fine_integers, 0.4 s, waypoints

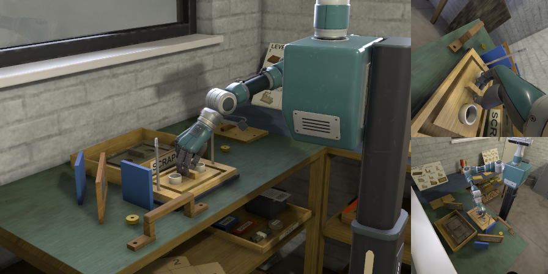R 463 -37 906, 27 2 -96, 8 100 4, 17, tips 14 31 124, 23 62 126, 7 62 125, -10 43 56, -22 42 51. Base. Camera -316 1100 1486, 50 -80 -33, -85 -53 -1
46275,-3749,90571,1229,28613,408,1674,1414,3056,12407,2291,6236,12577,657,6225,12537,-1002,4322,5580,-2187,4188,5055,0,0,0

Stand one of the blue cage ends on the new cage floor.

46253,-3736,92399,1225,28607,399,2332,1514,2756,12407,2295,6588,12584,654,6573,12541,-992,4074,6286,-2106,3999,5525,4,1,-3
